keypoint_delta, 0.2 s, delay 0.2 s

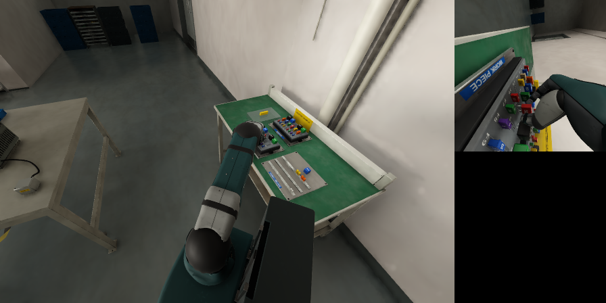R 241 745 862, 60 73 33, -30 -18 94, 10, tips 11 30 124, 15 64 125, 6 45 66. Base. Head -68 46. Camera 1618, 0 72 69, 100 0 0

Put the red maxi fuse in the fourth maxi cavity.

R499495505502499494503506486t503500500i500500500m500499508 B500500500 E501500
